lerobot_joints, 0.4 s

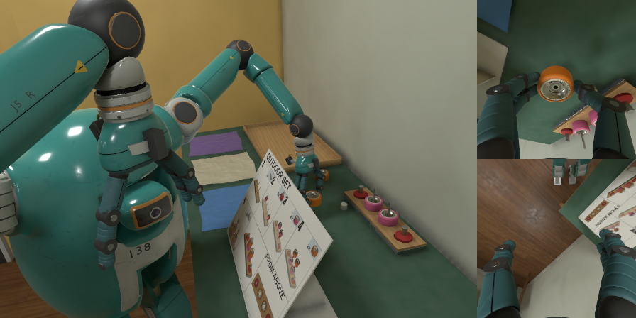R joints 108 59 -48 108 119 -114 -7, 347 -133 412, 1 1 -100, 0 100 1, 126, tips 0 -75 146, 12 74 147, -12 74 147. L joints 52 118 -83 119 -81 36 86, 283 514 67, 18 -5 -98, 26 97 0, 49, tips 0 33 145, 12 -32 147, -12 -33 147. Torso joints 480. Base. Camera 663 -354 667, -55 72 -43, 82 57 -9
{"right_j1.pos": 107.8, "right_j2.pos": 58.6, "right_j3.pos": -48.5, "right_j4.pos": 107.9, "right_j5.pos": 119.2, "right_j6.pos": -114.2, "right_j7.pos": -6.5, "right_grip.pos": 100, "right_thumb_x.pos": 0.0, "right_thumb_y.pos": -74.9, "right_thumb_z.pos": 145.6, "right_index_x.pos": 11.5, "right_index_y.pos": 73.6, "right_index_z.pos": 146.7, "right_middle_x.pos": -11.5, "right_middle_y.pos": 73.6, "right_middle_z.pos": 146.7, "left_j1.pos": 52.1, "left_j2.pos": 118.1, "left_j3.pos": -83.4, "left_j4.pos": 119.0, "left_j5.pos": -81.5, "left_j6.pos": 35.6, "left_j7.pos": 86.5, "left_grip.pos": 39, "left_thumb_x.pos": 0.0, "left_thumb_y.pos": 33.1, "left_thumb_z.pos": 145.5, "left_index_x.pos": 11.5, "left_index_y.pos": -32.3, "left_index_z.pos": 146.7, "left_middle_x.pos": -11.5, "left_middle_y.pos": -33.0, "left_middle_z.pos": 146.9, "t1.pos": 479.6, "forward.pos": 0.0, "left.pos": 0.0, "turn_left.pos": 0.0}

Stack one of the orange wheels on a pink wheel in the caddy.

{"right_j1.pos": 107.8, "right_j2.pos": 58.6, "right_j3.pos": -48.5, "right_j4.pos": 107.8, "right_j5.pos": 119.2, "right_j6.pos": -114.2, "right_j7.pos": -6.6, "right_grip.pos": 100, "right_thumb_x.pos": 0.0, "right_thumb_y.pos": -74.9, "right_thumb_z.pos": 145.6, "right_index_x.pos": 11.5, "right_index_y.pos": 73.6, "right_index_z.pos": 146.8, "right_middle_x.pos": -11.5, "right_middle_y.pos": 73.6, "right_middle_z.pos": 146.8, "left_j1.pos": 56.3, "left_j2.pos": 116.5, "left_j3.pos": -76.6, "left_j4.pos": 113.7, "left_j5.pos": -75.3, "left_j6.pos": 46.3, "left_j7.pos": 83.5, "left_grip.pos": 27, "left_thumb_x.pos": 0.0, "left_thumb_y.pos": 23.7, "left_thumb_z.pos": 143.6, "left_index_x.pos": 11.5, "left_index_y.pos": -25.7, "left_index_z.pos": 145.8, "left_middle_x.pos": -11.5, "left_middle_y.pos": -25.3, "left_middle_z.pos": 145.8, "t1.pos": 479.6, "forward.pos": 0.1, "left.pos": 0.0, "turn_left.pos": 0.0}
